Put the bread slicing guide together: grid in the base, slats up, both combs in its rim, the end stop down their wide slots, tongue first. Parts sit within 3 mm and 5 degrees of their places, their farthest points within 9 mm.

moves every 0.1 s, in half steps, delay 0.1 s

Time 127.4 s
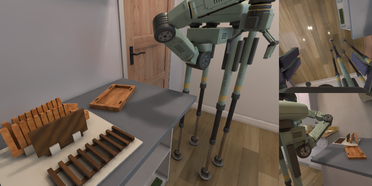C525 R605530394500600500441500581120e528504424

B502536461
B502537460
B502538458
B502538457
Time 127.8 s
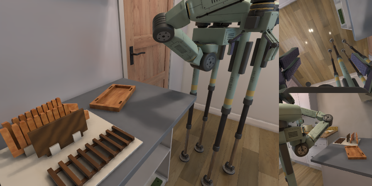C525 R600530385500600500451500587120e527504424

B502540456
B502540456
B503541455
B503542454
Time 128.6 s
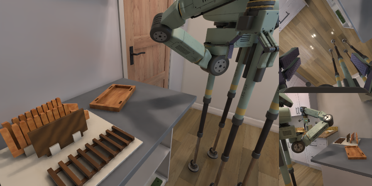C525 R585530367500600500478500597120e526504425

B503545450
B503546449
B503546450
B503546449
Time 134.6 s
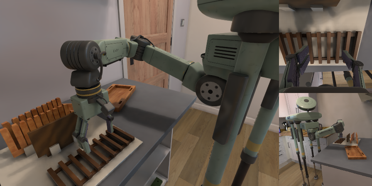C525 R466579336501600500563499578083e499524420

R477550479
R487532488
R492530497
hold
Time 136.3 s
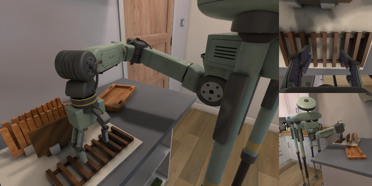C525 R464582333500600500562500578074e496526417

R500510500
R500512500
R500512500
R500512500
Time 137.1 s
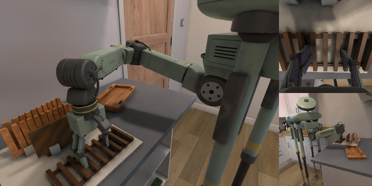C525 R464587332500600500562500578075e495529417

hold
R500500500500500500480
hold
hold
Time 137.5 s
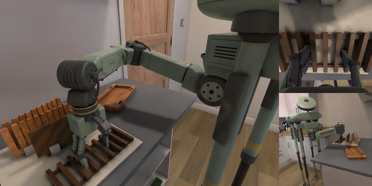C525 R464587332500600500562500578073e495529417

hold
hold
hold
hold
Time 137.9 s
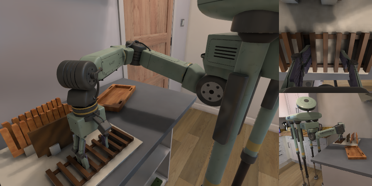C525 R464587332500600500562500578069e495529417

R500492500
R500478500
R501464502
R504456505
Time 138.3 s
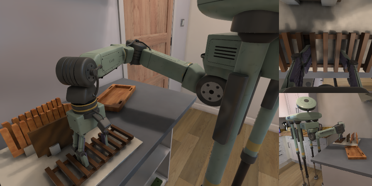C525 R464584332500600500562500578068e495528417

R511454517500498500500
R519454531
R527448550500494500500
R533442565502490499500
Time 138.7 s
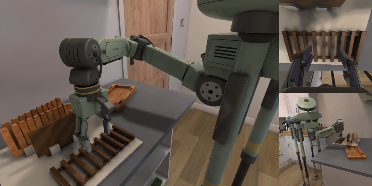C525 R467574337500600499561501579066e499524420

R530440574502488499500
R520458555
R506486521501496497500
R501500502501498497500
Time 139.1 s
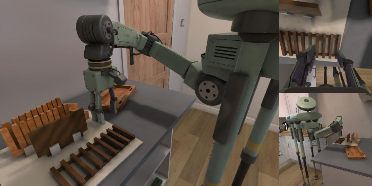C525 R473564350499600500556501583054e510521430

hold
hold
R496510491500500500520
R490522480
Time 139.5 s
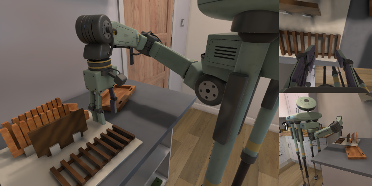C525 R473564349500600500555500583054e510521430

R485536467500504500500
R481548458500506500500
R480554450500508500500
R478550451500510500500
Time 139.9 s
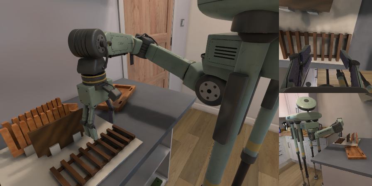C525 R469573342501600500558500582075e504523425

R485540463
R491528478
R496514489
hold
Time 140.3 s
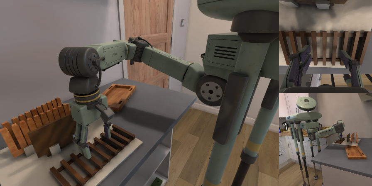C525 R466581334501600500561499579075e498525419

hold
hold
R499502503
R498504501499500503500
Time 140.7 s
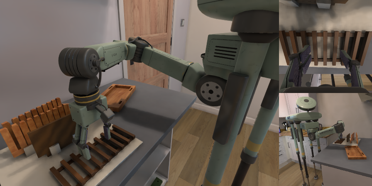C525 R466581334501600500561500580074e497526419

R500508500
R500510500
R500512500
R500510500
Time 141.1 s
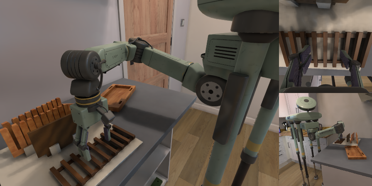C525 R466582334499600500561501579074e498526419

R500510500
R500512500
R500512500
R500510500
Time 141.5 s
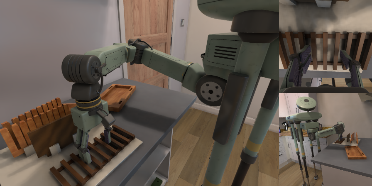C525 R466585334500600500561501580074e497528419

R500510500
R500512500
R500508500
R500504500
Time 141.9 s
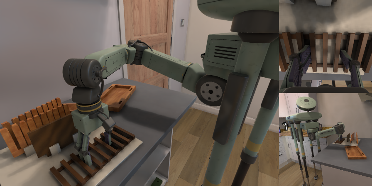C525 R466587334499600500561501580074e497529420

hold
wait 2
R500500500500500500480
hold
hold
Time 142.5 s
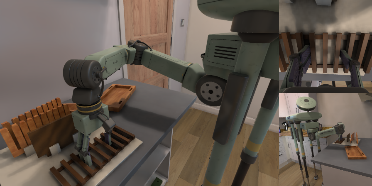C525 R466588334499600500561501580072e497529420

hold
hold
hold
hold
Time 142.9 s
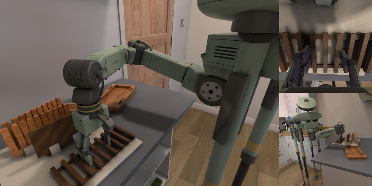C525 R466588334499600499561501580069e497529420

hold
R500492500
R500478500
R500468500
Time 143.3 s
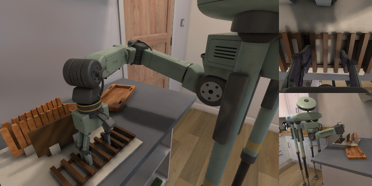C525 R466586335500600500561501580068e497529420

R503464501
R510468513
R517476532500498500500
R528482553500494500500
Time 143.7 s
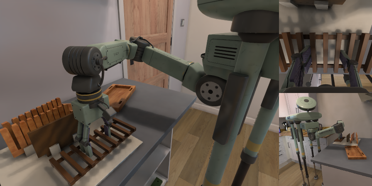C525 R467579336499600500560501580068e499525420

R534482573499488498500
R536484589501482497500
R534486601501480497500
R528490601502482499500
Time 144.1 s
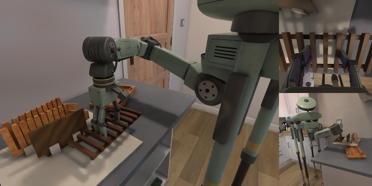C525 R475576353500600499552501586068e511527433

R520494604502482499500e589512559
R515498606502480499500e596498552
R509500608502480499500e593502542
R501502610502480499500e591492532
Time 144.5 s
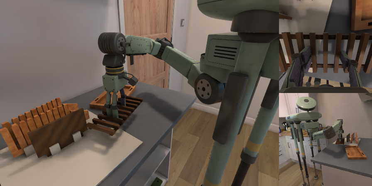C525 R479575376500600499539501592068e530529446

R493506606500482500500e579498524
R489506606500486500500e566506519
R484508604e556492510
R477508604502498499500e545486505
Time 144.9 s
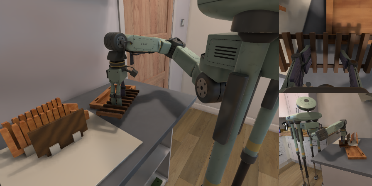C525 R477576399500600498528502596068e548530452

R473508604
R470508603
R465508600
R465506590
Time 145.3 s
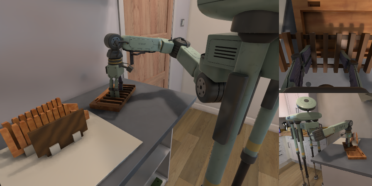C525 R471578422500600499527501596068e555531454

R467506574
R475508551
R484512530
R492512512
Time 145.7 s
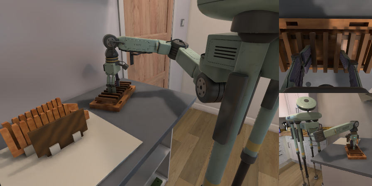C525 R465580436500600499527501596068e553533454

hold
hold
hold
hold
R500502500501500502500
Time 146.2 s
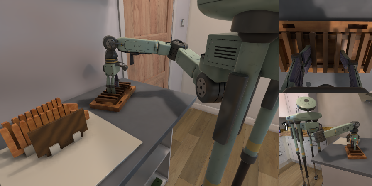C525 R465581437500600499527501596068e552534454

R499506498502500506500
R499510498501500508500
R499510498501500508500
R499510498500500506500
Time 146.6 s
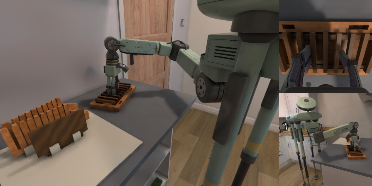C525 R465583437496600500527501596068e554535454

R500508500
R502506499
R502504499
R504502499
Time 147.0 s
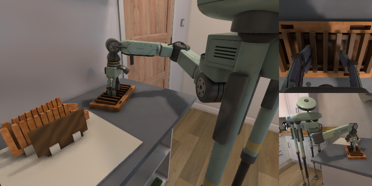C525 R465584436494600501527501596068e556536455

R504500499
R502502499499500498500
R500504500498500494500
R498506501499500492500
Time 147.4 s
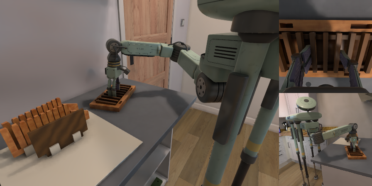C525 R465585436495600500527501596068e556536455

R498508501499500492500
R498508501
R498506501
R500506500
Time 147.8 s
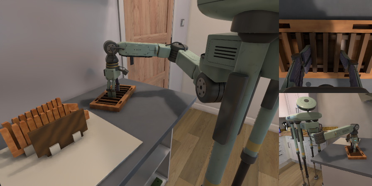C525 R465587436500600499527501596068e553536454

R500506500
hold
hold
R500502500500500500510
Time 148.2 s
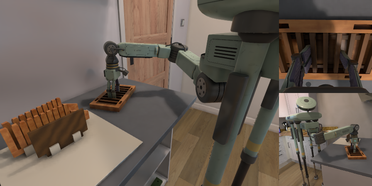C525 R465588436499600499527501596068e553537455

R500502500500500500506
hold
hold
R500498500
R500486500
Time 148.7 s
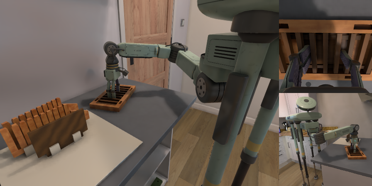C525 R465588436499600499527501596075e553537455

R499472498
R496462491
R495458483500504500500
R490452470500514500500
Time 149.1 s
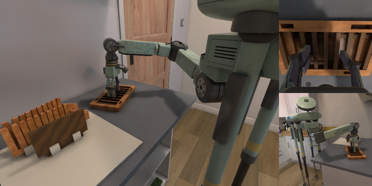C525 R465583436499600499527501596075e553535454

R483450457500526500500
R481454452500534500500
R481460454500536500460
R481466458500536500500
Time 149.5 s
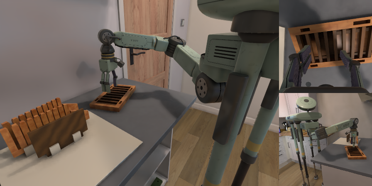C525 R461572427499600499543501590075e547528452

R480466456500538500500
R479470454500538500500
R477472453500538500500
R477476453499538498500
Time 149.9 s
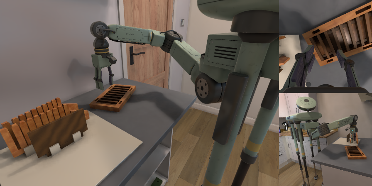C525 R457565418499600500567501574054e541521448

R476476451498538501500
R476480451498538501500
R476482451500538500500
R473484448500538500500
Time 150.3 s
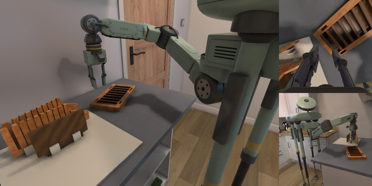C525 R452560407499600500585501552035e534515443

R473484450500538500500e457500479
R475488450500538500500e458506480
R473490450498538501500
R473490448500538500500
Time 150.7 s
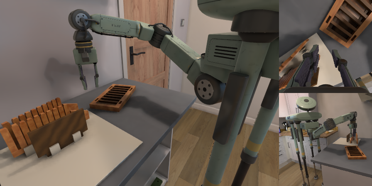C525 R446557396500600500597500526035e525513437

R473490448500536500500e462494470
R473494448500538500500e456510472
R473496450500538500500e460508471
R473496448501538502500
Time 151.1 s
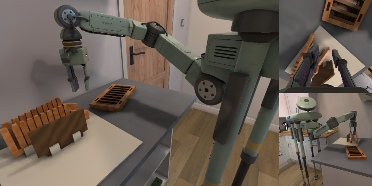C525 R440555385500600500600500497035e516512430

R474496446501538502500
R475496448498536501500
R473500448498538501500e464502465
R473500448498538501500e459516467
